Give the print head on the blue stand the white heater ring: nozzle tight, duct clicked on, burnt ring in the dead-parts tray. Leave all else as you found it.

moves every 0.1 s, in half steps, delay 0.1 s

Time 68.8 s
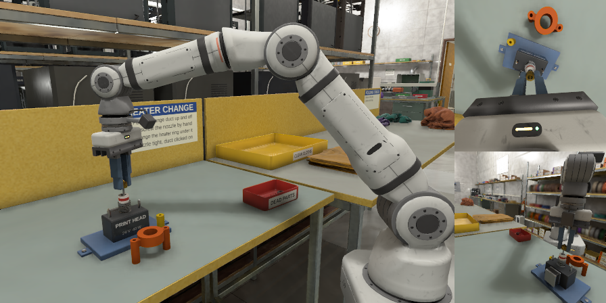C513 R438556415500600500464500407017e529484401

hold
hold
R500506500
R500514500
R500518500
R502516500500508500500
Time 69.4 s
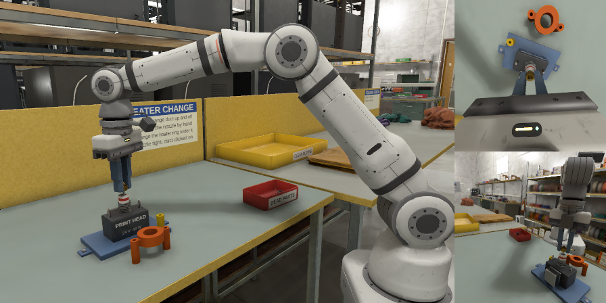C513 R438558415500600500464500407017e529484401

R502510500500546500500
R502502500500588500500
R502502500500610500500
R502502500500614500500
R502502498500614500500
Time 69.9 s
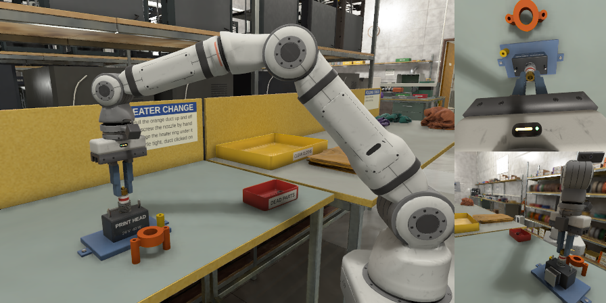C513 R438560415500600500422500438017e528484401

R500502498500616500500
R500502498500616500500
R500502498500614500500
R500502498500614500500
R500502498500616500500
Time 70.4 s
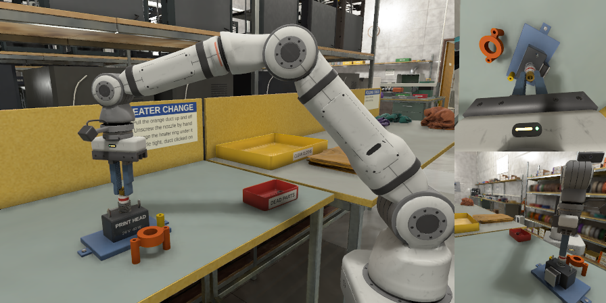C513 R438560415500600500404500526017e528485401

R500502498500616500500
R500502498500616500500
R500502500500614500500
R500502500500614500500
R500502500500616500500
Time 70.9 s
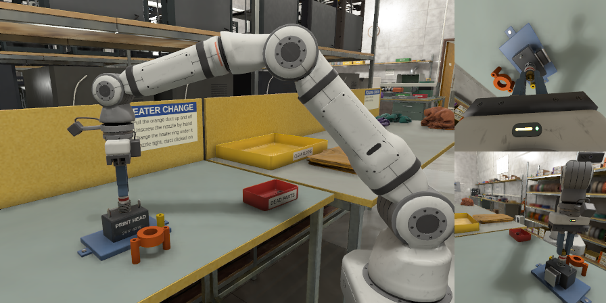C513 R438560415500600500485500599017e528484401

R500502500500616500500
R500502500500616500500
R500502500500614500500
R500502500500614500500
R500502500500616500500
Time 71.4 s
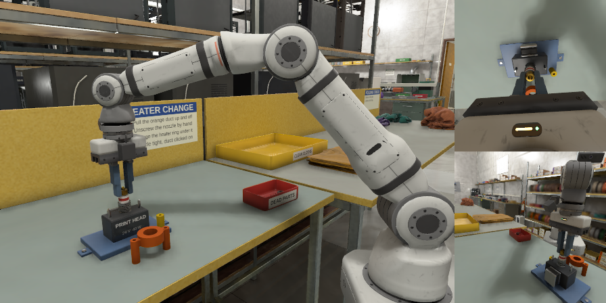C513 R438560415500600500578500563017e529484401

R500502500500616500500
R500502500500616500500
R500502502500614500500
R500502502500614500500
R500502502500616500500
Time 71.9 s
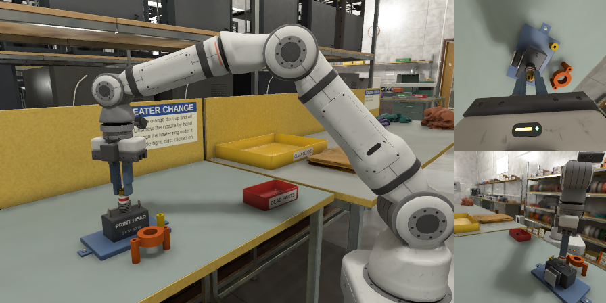C513 R438560415500600500596500474017e528484401

R500500500500616500500
R502500500500616500500
R502500500500606500511
R502500500500568500500
hold
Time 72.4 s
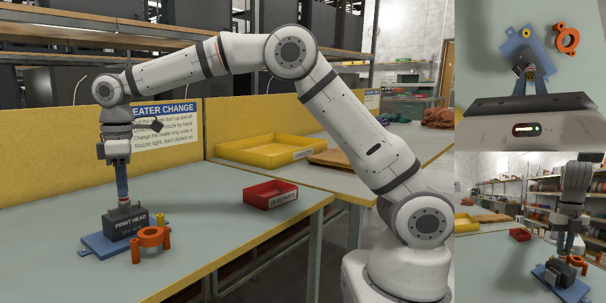C513 R438560415500600500517500401017e528484401

R500500500
R500500500500492500500
R500500500500454500500
R500500500500412500500
R500500500500390500500
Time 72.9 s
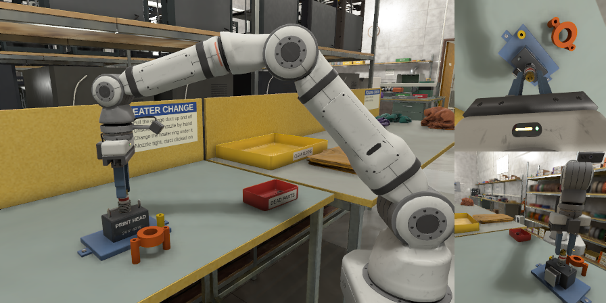C513 R438561415500600500511500401028e528484401

R500498500500386500500
R500498500500386500500
R500498500500386500500
R500500500500386500500
R500500500500386500500
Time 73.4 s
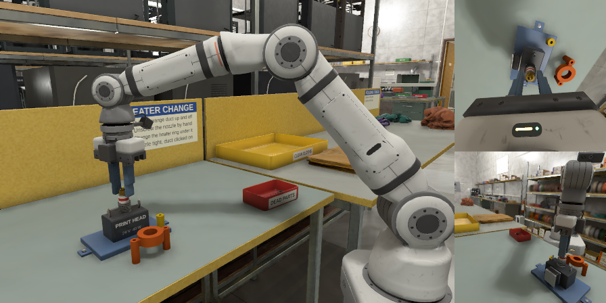C513 R438561415500600500594500466028e528484401

R502500500500386500500
R502500500500386500500
R500500500500386500500
R500500500500386500500
R500500500500386500500
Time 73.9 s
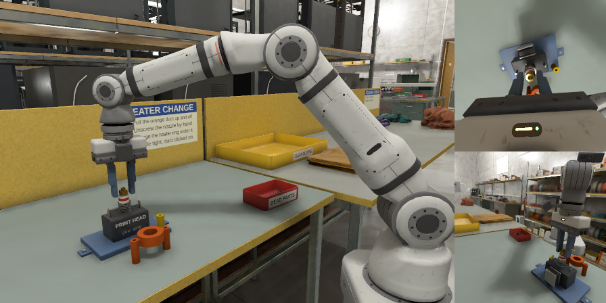C513 R438561415500600500577500564028e529484401

R502498500500386500500
R500498500500386500500
R500500500500386500500
R500500502502386500500
R500500502502386500500
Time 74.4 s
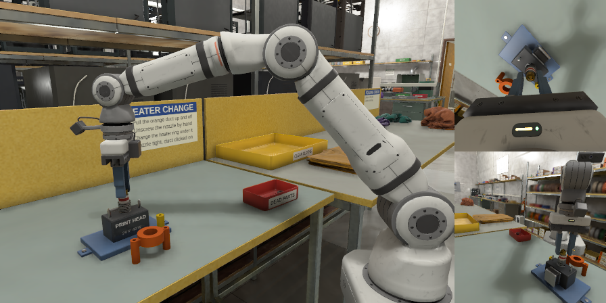C513 R438561415500600499483501598028e528484401

R500498500500386500500
R500500498500386500500
R500500500500386500500
R502500500500386500500
R502500500500386500500
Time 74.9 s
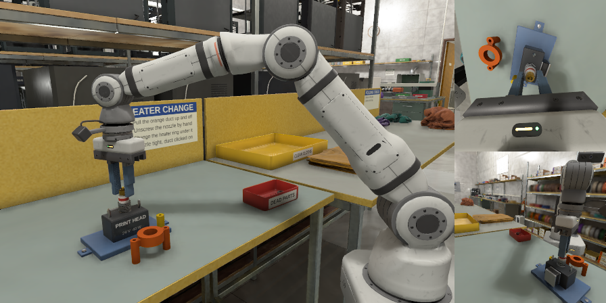C513 R438561415500600500406500534028e528485401

R500498500500386500500
R500498500500386500500
R500500500500386500500
R500500500500386502500
R500500500500394502500
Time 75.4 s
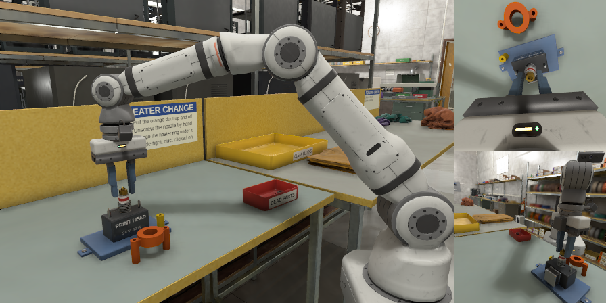C513 R438561415501600500417501444028e528485401

R500498500500432500500
hold
R500500500
R502500500500500500472
hold
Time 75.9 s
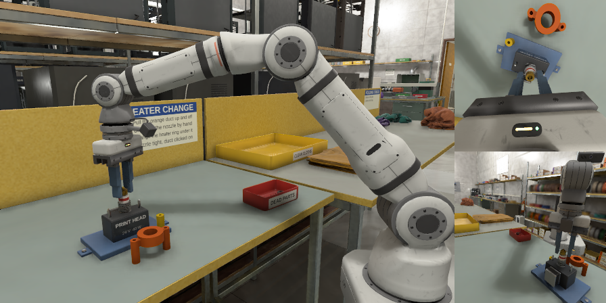C513 R438561415500600500465500406028e528484401

hold
hold
hold
hold
R500500500500548500500
R500500500500594500500
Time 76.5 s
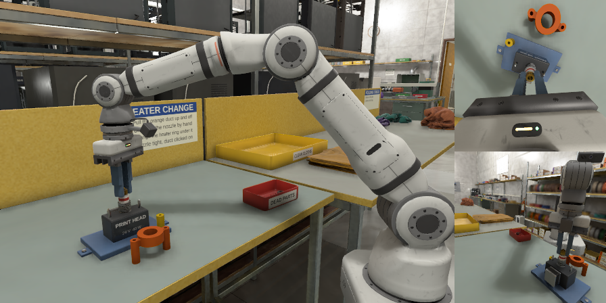C513 R438561415500600500465500406017e529484401

R500500500500612500500
R500500500500612500500
R500500500500614500500
R500500500500614500500
R500500500500614500500
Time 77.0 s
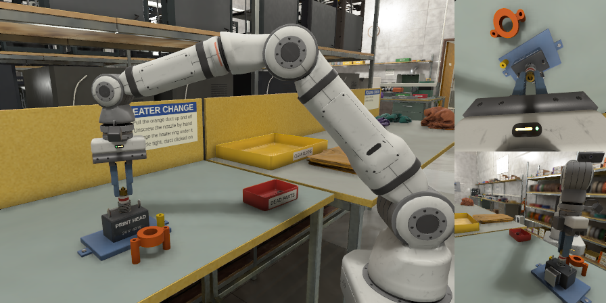C513 R438561415500600500403500475017e528484401

R500500500500614500500
R500500500500614500500
R500500500500614500500
R500500500500614500500
R500500500500614500500
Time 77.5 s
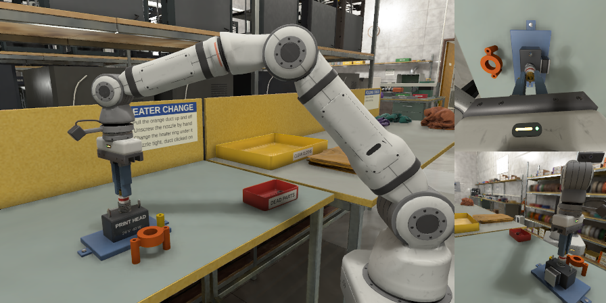C513 R438561415500600500430500571017e528485401

R500500500500614500500
R500498500500614502500
R500498500500614502500
R502498500500614500500
R502498500500614500500
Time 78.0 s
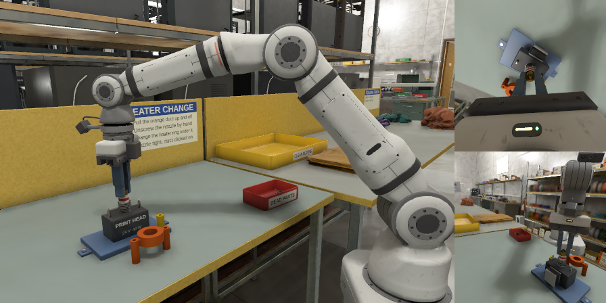C513 R438561415500600500527500596017e529484401

R500498500500614500500
R500498500500614500500
R500498500500614500500
R500498500500614500500
R500498500500614500500
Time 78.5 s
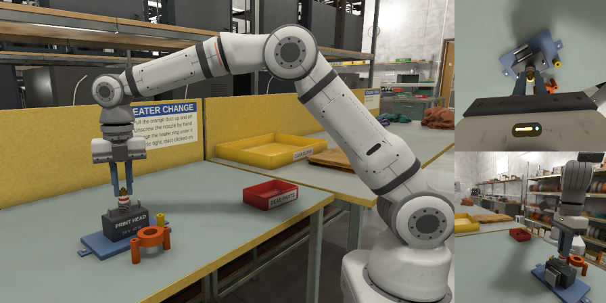C513 R438561415500600500597500526017e528485401

R500498500500616500500
R500498500500616500500
R500498500500614500500
R500498500500614500500
R500498500500614500500
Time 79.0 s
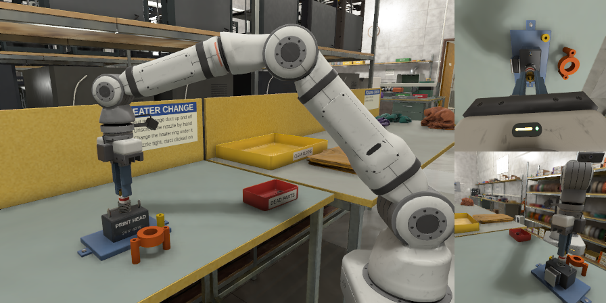C513 R438561415500600500577500436017e528484401

R500498500500606500511
R500498500500568500500
hold
R500500500500504500500
R500500500500492500500
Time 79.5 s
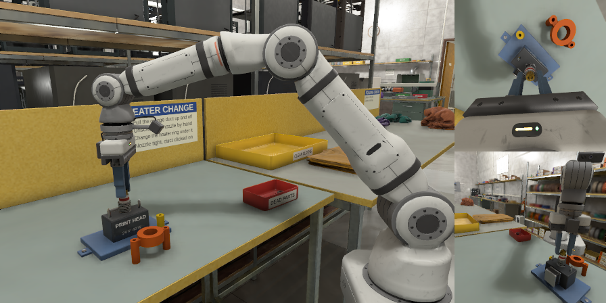C513 R438560415500600500506500400028e528484401

R500500500500454500500
R502500500500412500500
R502500500500390500500
R500500500500386500500
R500500500500386500500
